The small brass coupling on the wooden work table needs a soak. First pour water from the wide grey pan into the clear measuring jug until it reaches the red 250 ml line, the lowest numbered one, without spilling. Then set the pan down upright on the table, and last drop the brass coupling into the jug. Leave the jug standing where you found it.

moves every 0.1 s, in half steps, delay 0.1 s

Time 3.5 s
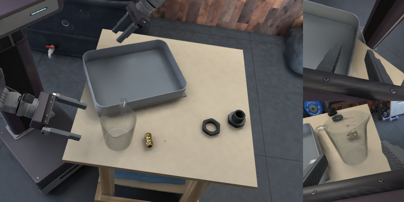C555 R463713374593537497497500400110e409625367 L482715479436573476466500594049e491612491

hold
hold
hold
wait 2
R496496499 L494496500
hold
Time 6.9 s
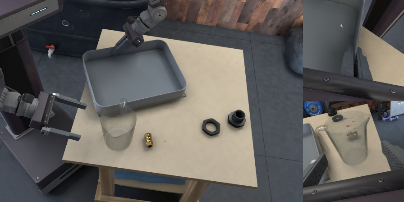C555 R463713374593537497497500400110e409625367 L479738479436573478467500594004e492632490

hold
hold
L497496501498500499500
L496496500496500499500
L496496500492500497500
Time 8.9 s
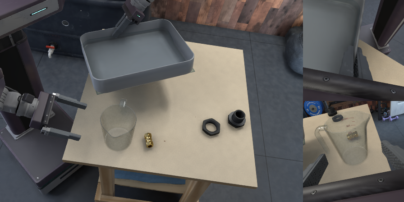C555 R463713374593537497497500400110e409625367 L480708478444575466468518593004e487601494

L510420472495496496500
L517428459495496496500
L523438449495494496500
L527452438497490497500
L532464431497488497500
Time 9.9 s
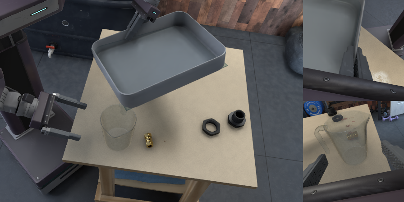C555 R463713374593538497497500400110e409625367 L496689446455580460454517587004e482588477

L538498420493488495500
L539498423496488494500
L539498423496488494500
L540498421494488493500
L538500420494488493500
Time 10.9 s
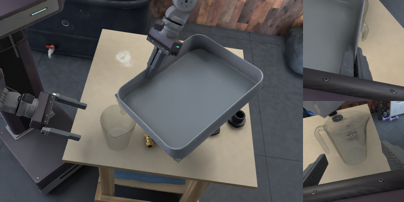C555 R463713374593538497497500400110e409625367 L515692408468584455438517576004e484601458

L524492458493494491500
L514490473493496491500
L509488486491498490500
L504488495493500491500
L500488500493500491500
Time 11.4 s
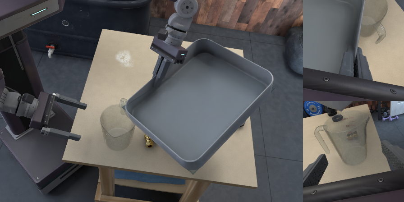C555 R463713374593537497497500400110e409625367 L520691400476585454435521573004e484604454

L498490499
hold
L498492499492502497500
L498492499492500497500
hold
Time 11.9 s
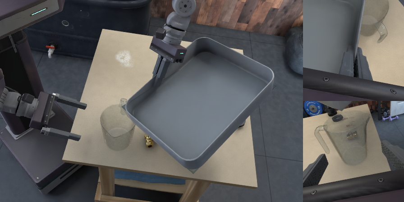C555 R463713373593537497497500400110e409625367 L520691399478585453436524573004e483602454

hold
L498490499493500495500
L498488499492500493500
L498486499493500491500
L497486501495502492500
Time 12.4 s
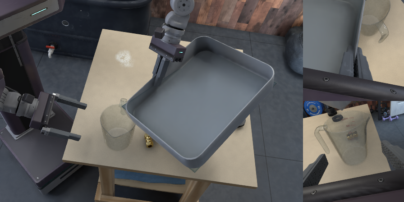C555 R463713374593537497497500400110e409625367 L520690399481586452436526572004e482599454

L497484501495502490500
L498484499494500487500
L496484499492500488500
L496484500493500489500
L497484501493500489500
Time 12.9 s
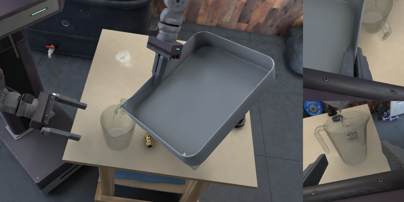C555 R463713373593537497497500400110e409625367 L520688399489587452439532573004e479593454

L496484500493500489500
L496486500495502492500
hold
L496490499494500498500
L498492499495500496500
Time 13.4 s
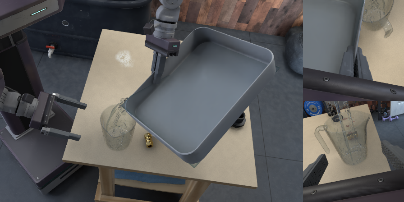C555 R463713373593537497497500400110e409625367 L520687399493587452441536573004e477590454

L498492499495500496500
hold
L496490500
L497490501495500496500
L498490499
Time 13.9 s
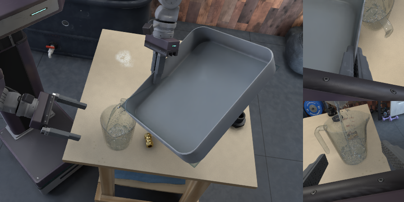C555 R463713374593537497497500400110e409625367 L520687400494588452442536573004e477589454

L496490499495500496500
hold
hold
L497492501494500498500
L498492499495500496500
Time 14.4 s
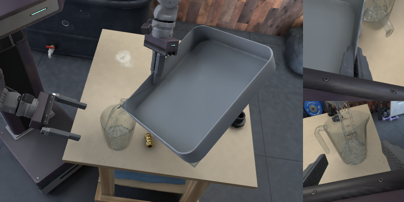C555 R463713373593537497497500400110e409625367 L520687399496588452442537573004e476588454

L498492499495500496500
hold
L497492501495500496500
hold
L496490500
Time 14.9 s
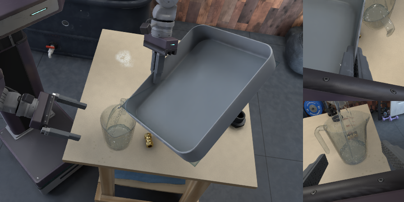C555 R463713374593537497497500400110e409625367 L520686399498587452443539573004e476587454

hold
L498492499495500496500
L498492499
hold
hold
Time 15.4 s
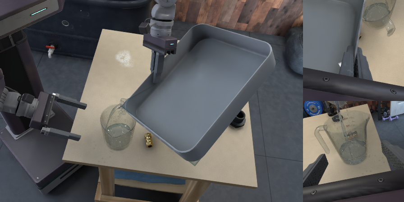C555 R463713374593537497497500400110e409625367 L520686399499587451444540572004e475587455

hold
hold
hold
hold
hold
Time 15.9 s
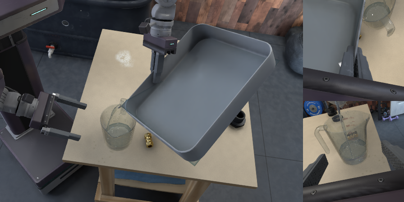C555 R463713374593537497497500400110e409625367 L520686399499587451444540572004e475587455

hold
hold
hold
L498494499496500500500
L498496499497500503500
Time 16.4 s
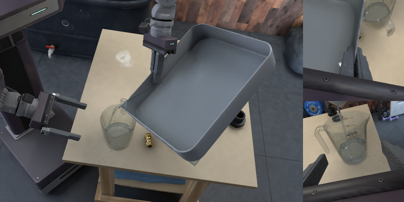C555 R463713374593537497497500400110e409625367 L520686399498587451443539572004e475587455

L500500500497500508500
L500502500496500511500
L500504500495500513500
R497498503 L501506498495500513500
L501506498497500514500
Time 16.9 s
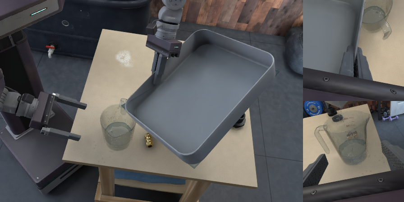C555 R463713374593537497497500400110e409625367 L520688399487586452439531573004e480594454

L500506500498498512500
L497502501497498508500
L497500501496500505500
hold
hold
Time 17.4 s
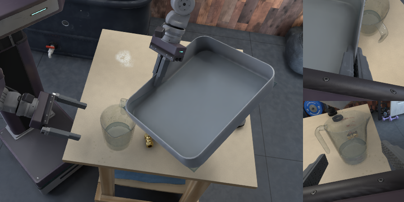C555 R463713374593537497497500400110e409625367 L520690400479585452437525573004e483601454

hold
hold
hold
hold
hold
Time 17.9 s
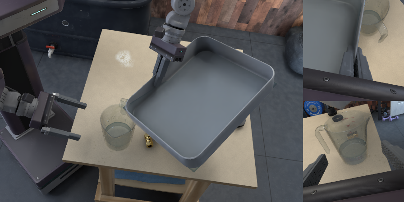C555 R463713374593537497497500400110e409625367 L520690400479585452437525573004e483601454

hold
hold
hold
hold
hold
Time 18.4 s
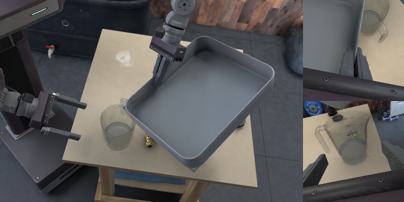C555 R463713374593537497497500400110e409625367 L520690400479585452437525573004e483601454

hold
hold
hold
hold
hold
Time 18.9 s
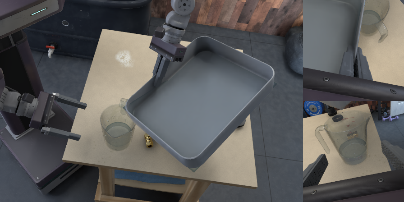C555 R463713374593537497497500400110e409625367 L520690400479585452437525573004e483601454

hold
hold
L496494499
L496496499496500500500
L497498501496500505500
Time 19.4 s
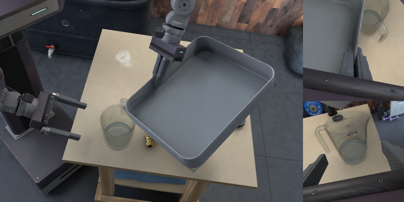C555 R463713374593537497497500400110e409625367 L520690399479585452436525573004e483601454

L496500505496500505500
L491500514496502505500
L485496524495504507500
L476494542495506507500
L468494558494508504500
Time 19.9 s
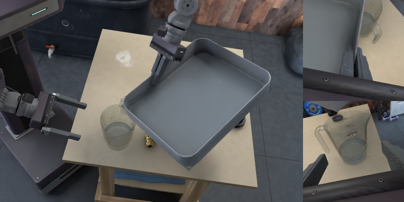C555 R463713374593537497497500400110e409625367 L517692405470583452437520575004e485603457

L460490573495512502500
L455488581495514502500
L454488585495514502500
L453488587495512502500
L453488587497512503500
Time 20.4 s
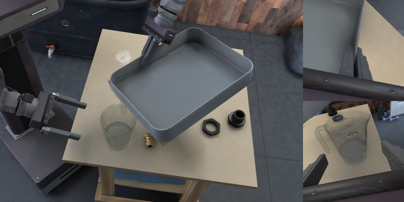C555 R463713374593537497497500400110e409625367 L507690426463581454445521581004e484594467

L451490586497514503500
L451490586495516502500
L451492586495514502500
L453494587497514503500
L452496589496514505500
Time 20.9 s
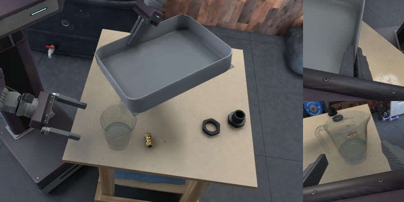C555 R463713374593537497497500400110e409625367 L495689449455579458456521587004e482588479

L451500586496514505500
R498496499500500500460 L452508584499514504500
R499492502499498502460 L455520581499514504500
R505488504498494506460 L459532576499512504500
R514478509496490511460 L464548563500508504500
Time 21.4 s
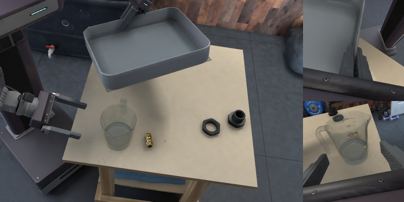C555 R463712374592539498498499400089e409624367 L485693468447576463465520592004e482589488

R520468514494484517465 L470560551502506505500
R525462518492480521500 L477572538502504507500
R527462520492476523500 L484580526500502506500
R528464521490474522500 L487584517500502504500
R529466519490474522500 L492584510504500501500
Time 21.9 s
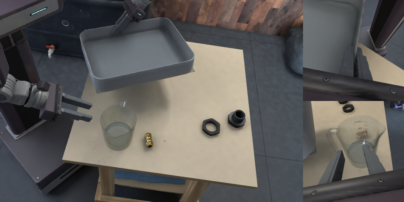C555 R470704379584554510516494401039e410606372 L479712479440573468467514594004e488604494

R527472520492476523500 L496576505504500500500
R525480518491476524500 L497568503503500499500
R525486518491476524500 L497552501
R525492518491474524500 L497538501498500499500
R525498518490474522500 L497522501
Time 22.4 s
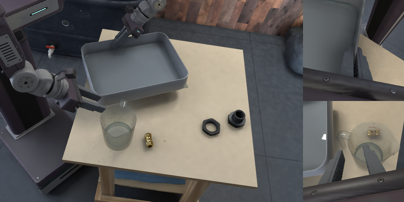C555 R479699384564573523542492410039e410592383 L478732481437572472467508594004e491626494

R525502518490476522500 L498512499
R522504517490480520500 L500504500497500497500
R517504511491482518500
R510504508495486513500
R504504506497492509500 L498494499497500497500
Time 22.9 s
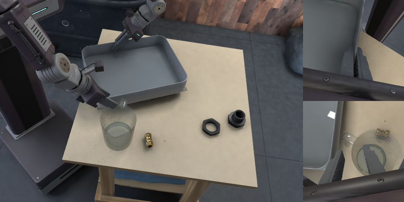C555 R486700388546585527559494419039e414595387 L478734481437572472467508594004e491628494

hold
L498496499
L498496499498500495500
hold
hold
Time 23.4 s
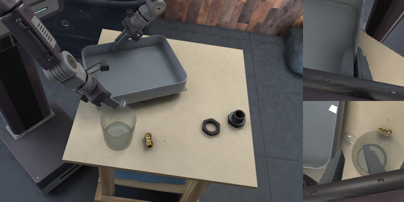C555 R486700388544586527560494420039e414596388 L478734481437573472467507594004e491628494

hold
hold
R497506501 L498496499498500499500
R497516501
R499532502 L500496500498500495500
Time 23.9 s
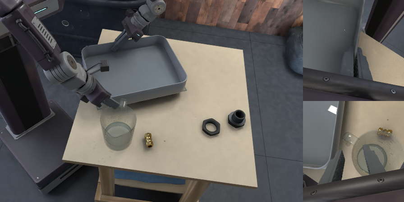C555 R486702388544586527560494420039e415598387 L478734481437572473467506594004e491628494

R499546502
R499552502
R499552502
R497546501
R496538500500500500489
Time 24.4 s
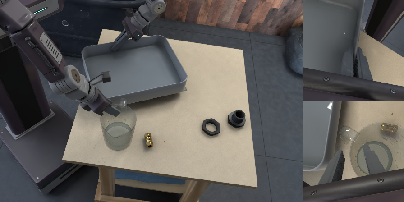C555 R487714389544586527560495420039e418606387 L478734481437573473467507594004e491627494

R496524499
R496514500
hold
hold
L498496499496500499500
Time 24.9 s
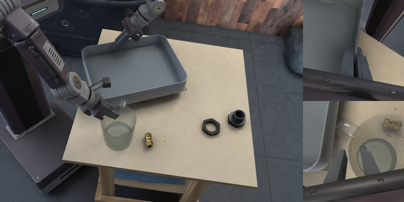C555 R487720389543586527560495420028e419612386 L478734481437573473467507594004e491627494

hold
R496498499
L498496499
hold
hold
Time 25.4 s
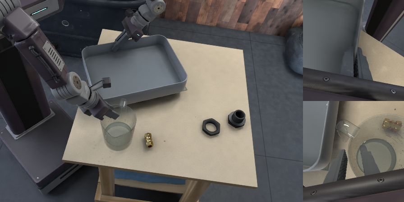C555 R487720389544586527560495420028e419612386 L478734481437573473467507594004e491627494

hold
R497498501501500498472
hold
R496498500500500500500
hold
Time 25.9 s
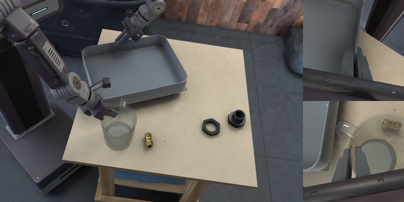C555 R487720389544586527560494420010e419612386 L478734481438573473467507594004e491627494

hold
hold
hold
hold
hold
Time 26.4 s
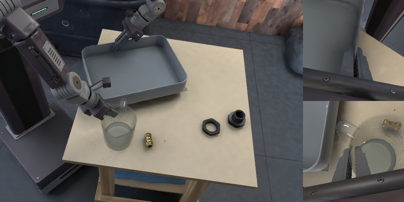C555 R487720389544586527560494420010e419612386 L478734481438573473467507594004e491627494

hold
hold
R494498500
L500496500
hold
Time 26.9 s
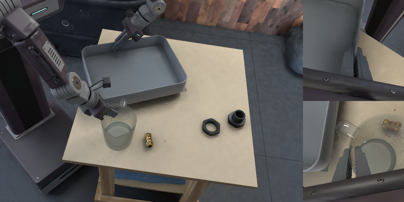C555 R487719389544586527560494420010e419612386 L478734481437573473467507594004e491628494

hold
hold
R494496500
R494492500
R493484502
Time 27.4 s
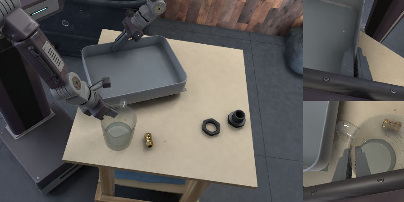C555 R487719388544586527560494420010e419612386 L478734481436572473467507594004e491628494

R495474502
R497460503
R497448503
R497438508499498497500
R495432513501496498500
